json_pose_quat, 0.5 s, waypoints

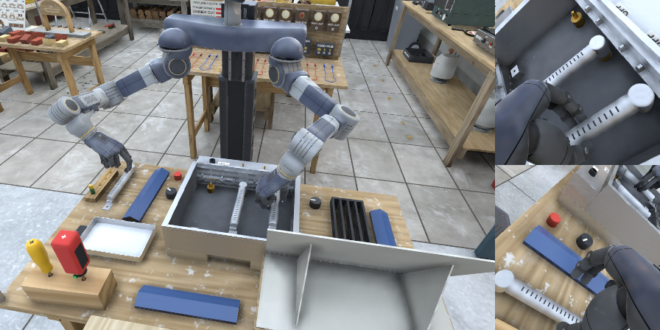R 448 -322 93, 0 0 -100, -1 100 0, 58, tips 15 10 124, 24 83 125, 6 84 126, -10 40 66, -22 39 60. L 545 232 111, -2 26 -97, 0 97 26, 20, tips 15 -30 124, 24 -65 125, 6 -65 124, -10 -43 56, -22 -42 51. Base. Camera 1217 229 761, -79 -10 -61, -15 99 4
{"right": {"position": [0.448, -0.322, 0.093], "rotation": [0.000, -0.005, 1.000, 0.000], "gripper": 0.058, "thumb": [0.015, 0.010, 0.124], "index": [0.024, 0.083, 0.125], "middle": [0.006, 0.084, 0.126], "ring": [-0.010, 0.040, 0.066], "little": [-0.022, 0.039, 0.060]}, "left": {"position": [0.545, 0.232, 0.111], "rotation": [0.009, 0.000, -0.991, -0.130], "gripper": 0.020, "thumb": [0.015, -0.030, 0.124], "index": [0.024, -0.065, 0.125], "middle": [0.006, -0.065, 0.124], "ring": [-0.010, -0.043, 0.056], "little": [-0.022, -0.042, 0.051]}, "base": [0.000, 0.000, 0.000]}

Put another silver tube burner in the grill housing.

{"left": {"position": [0.545, 0.231, 0.094], "gripper": 0.005, "thumb": [0.017, -0.046, 0.119], "index": [0.023, -0.057, 0.122], "middle": [0.006, -0.057, 0.121], "ring": [-0.010, -0.044, 0.056], "little": [-0.021, -0.041, 0.052]}}
